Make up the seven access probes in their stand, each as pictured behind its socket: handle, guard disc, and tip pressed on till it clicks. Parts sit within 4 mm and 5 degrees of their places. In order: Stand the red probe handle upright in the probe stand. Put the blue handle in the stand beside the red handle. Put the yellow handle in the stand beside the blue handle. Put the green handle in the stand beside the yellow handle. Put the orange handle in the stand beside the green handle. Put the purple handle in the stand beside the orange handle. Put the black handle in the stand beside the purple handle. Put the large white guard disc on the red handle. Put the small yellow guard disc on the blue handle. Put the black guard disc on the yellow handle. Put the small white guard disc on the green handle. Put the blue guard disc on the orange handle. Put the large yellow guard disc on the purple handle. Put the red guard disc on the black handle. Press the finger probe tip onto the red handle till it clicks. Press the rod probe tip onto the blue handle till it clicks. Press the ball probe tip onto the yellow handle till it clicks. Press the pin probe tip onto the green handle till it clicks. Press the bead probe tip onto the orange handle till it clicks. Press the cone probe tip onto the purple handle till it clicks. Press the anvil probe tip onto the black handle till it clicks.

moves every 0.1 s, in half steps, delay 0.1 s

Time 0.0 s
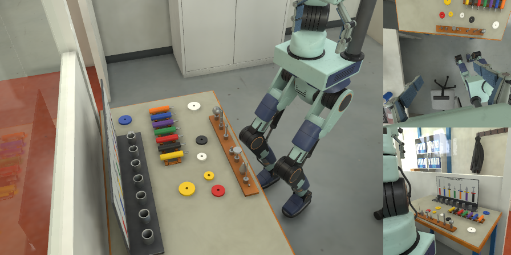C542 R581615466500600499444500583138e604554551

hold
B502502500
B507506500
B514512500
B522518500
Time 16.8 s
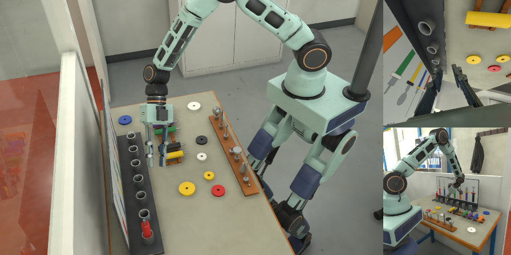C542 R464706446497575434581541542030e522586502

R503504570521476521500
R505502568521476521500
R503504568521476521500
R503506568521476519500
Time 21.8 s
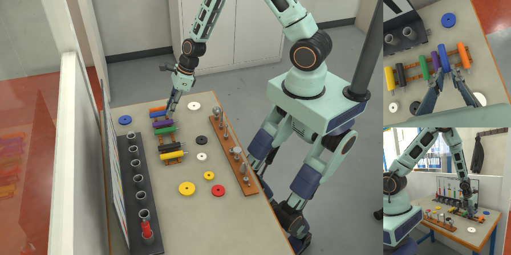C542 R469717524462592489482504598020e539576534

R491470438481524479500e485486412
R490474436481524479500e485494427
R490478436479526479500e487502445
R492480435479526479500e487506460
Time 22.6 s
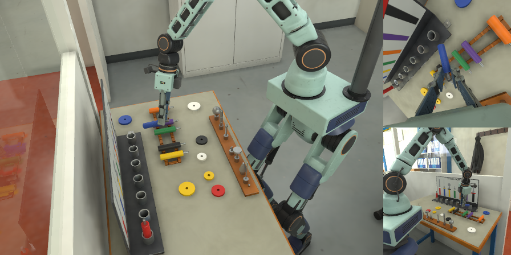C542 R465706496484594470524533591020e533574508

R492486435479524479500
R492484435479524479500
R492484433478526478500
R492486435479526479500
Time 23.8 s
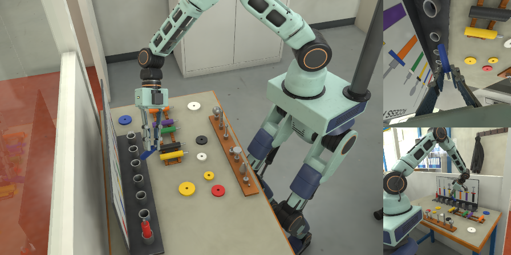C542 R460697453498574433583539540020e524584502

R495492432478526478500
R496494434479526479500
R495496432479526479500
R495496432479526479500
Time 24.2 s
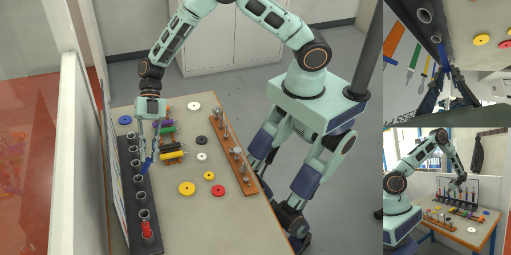C542 R459695438495562422594529517020e521587501

R494496435481524479500
R496498434481524479500
R496500434479524481500
R497504438482522483500
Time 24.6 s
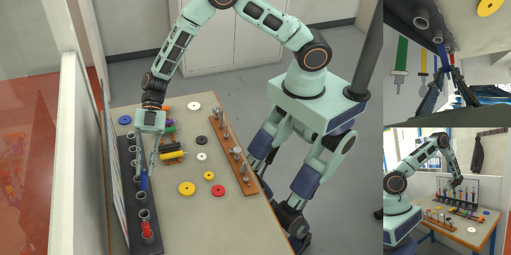C542 R457695425490552415599516498020e518591499

R497508444487516485500
R497514451491512490500
R497514465494508495500
R499514484
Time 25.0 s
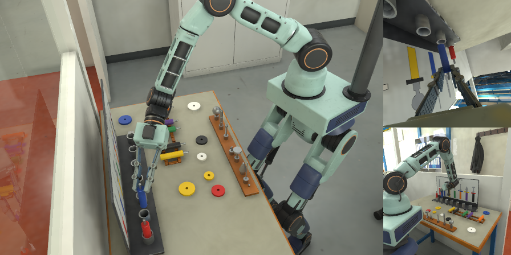C542 R456697411483543411598502482020e515596497

R500508494
hold
hold
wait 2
R500506500499500498500
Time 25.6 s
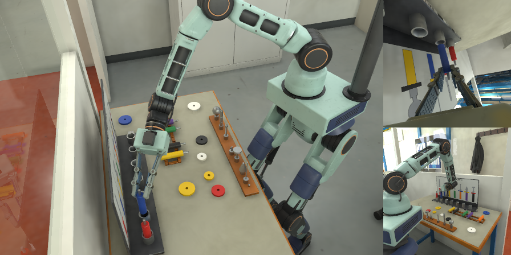C542 R456699409482542411598501481020e514598496

R499514498
R499526498
R500534500
R500534500
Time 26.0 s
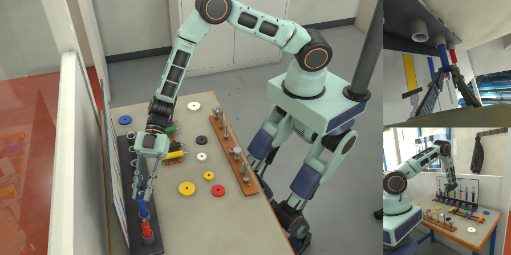C542 R456703408482542411598500481020e512600496

R498530501
R500520500
R500512500
hold
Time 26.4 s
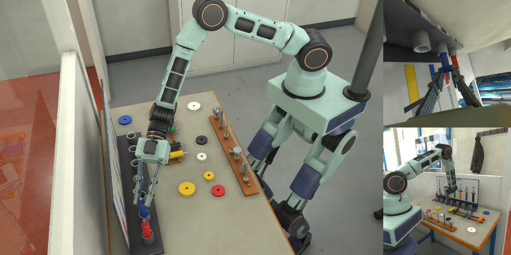C542 R456708408482542411598500481020e510605496

hold
hold
R500500500500500500510
hold
hold
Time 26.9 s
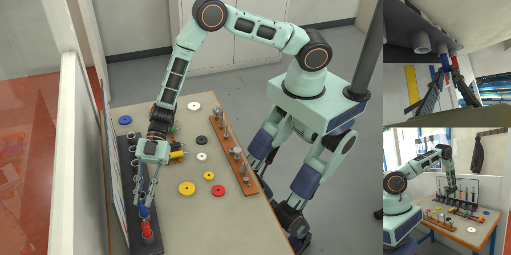C542 R456709408482542411598500481021e509606496

hold
R502498506
R504492518
R505488530503498501500
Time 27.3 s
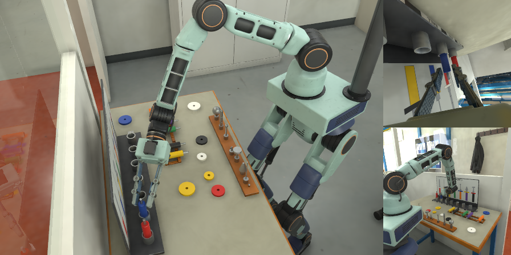C542 R456709409482542411598500481030e510606496

R508486537504494505500
R508488539507490508500
R510494537513484515500
R510496532518478517500
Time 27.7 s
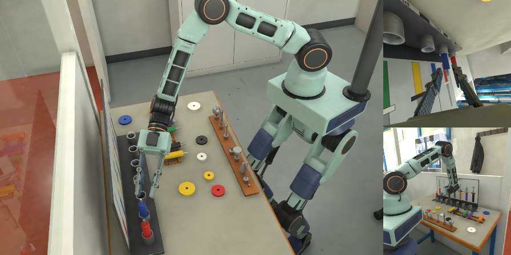C542 R458706416484544412599504484030e512601499

R512498532519476519500
R510498532519476521500
R510498532519476521500
R510498532521476521500
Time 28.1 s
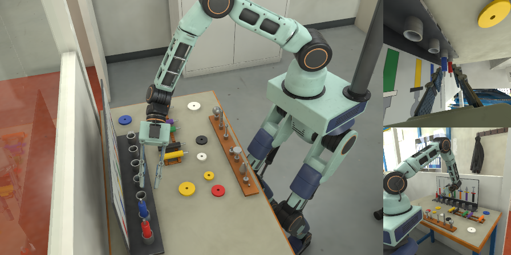C542 R460705423491555417598520503030e515596498

R510500532521476521500
R512502530519476521500
R512502532519476521500
R514502531519476519500
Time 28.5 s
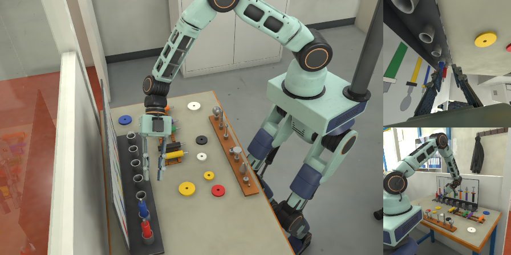C542 R463705430496566425591533524030e519590496

R514502531521476519500
R512502532521476521500
R512502532519476521500
R513502529519474521500
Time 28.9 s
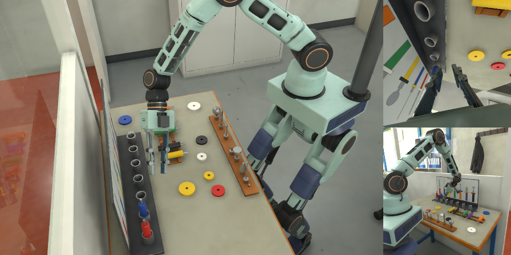C542 R466706437498576435579541545030e523585494

R512504530521476521500
R514504531521476521500
R516504531521476521500
R514504531519476519500
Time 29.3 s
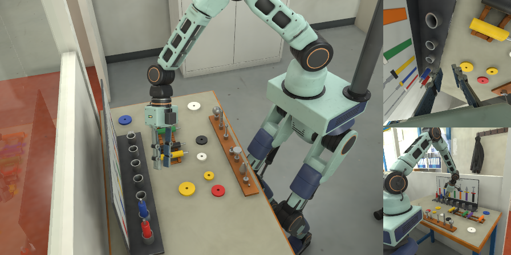C542 R469706444496585447562544565030e528580491

R514504531519476521500
R514506531521476521500
R514506531521476521500
R513506529521476519500
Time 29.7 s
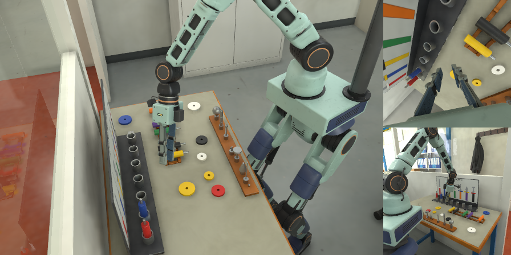C542 R472707451490591459542541581030e533576490

R516506531519478519500
R516508531519478521500
R514508531521476521500
R513508529521476521500
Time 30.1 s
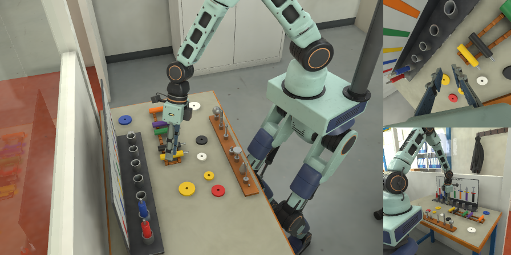C542 R475709458482594471521533592030e538572490

R516510531521476521500
R517510533519476521500
R516510531519476521500
R514512531519478519500
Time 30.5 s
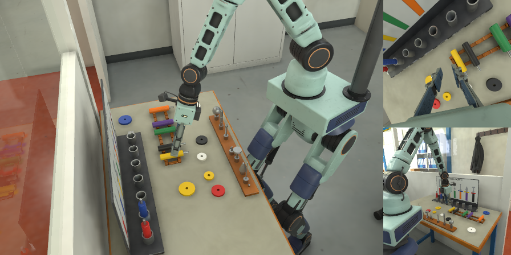C542 R478711464471594481499520598030e541569491

R513514527518480517500
R512514525515482514500
R511514522512486513500
R510514518509490510500
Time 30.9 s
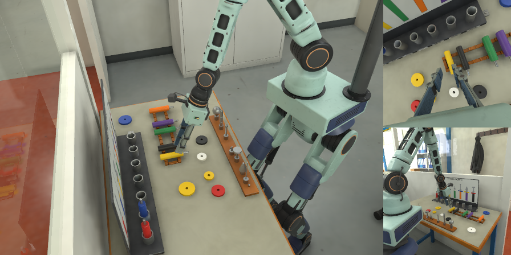C542 R481713470461591488482505598030e540569494

R508516512506494505500
R502512508
hold
hold
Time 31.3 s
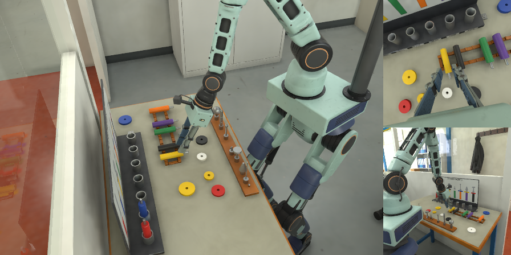C542 R483716473458590490477500597030e538571496

hold
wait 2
R501502502
hold
hold
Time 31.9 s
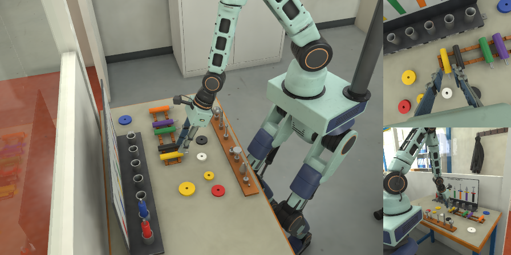C542 R483716473458590490477500597030e538571496

hold
R501510502
R501520502
R500530500
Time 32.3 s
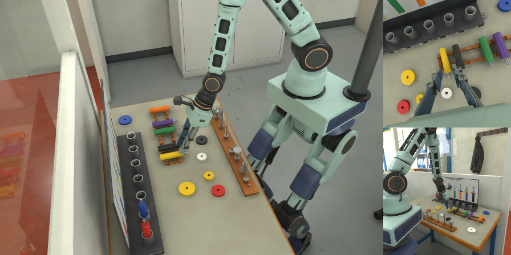C542 R483718474458590490477500597030e537572497

R499532498
R500526500
R500516500
hold
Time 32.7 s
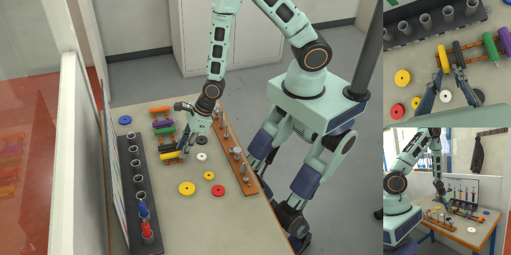C542 R483724474458590490477500597030e531576498

R500502500
hold
hold
R500500500500500500469
hold
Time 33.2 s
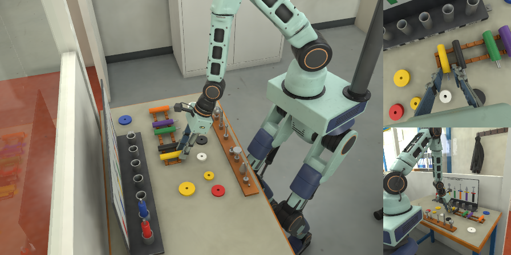C542 R483724473458590490477500597030e530577498

hold
hold
hold
hold
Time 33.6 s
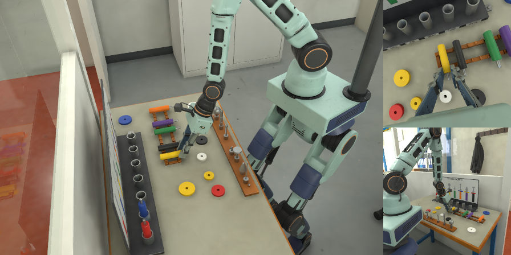C542 R483724473458590490477500597020e530577498

hold
hold
R498486501
R498470501499502496500
R496462495493510490500
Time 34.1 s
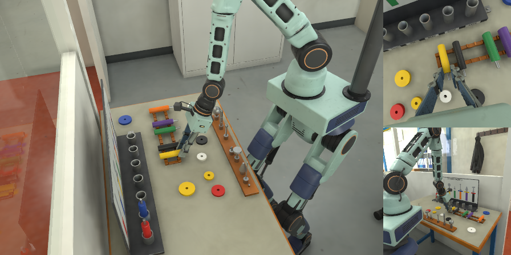C542 R482723474458590490477500597020e531576498

R493462490487516485500
R489464487482520483500
R488466483479524481500
R486472481481524479500
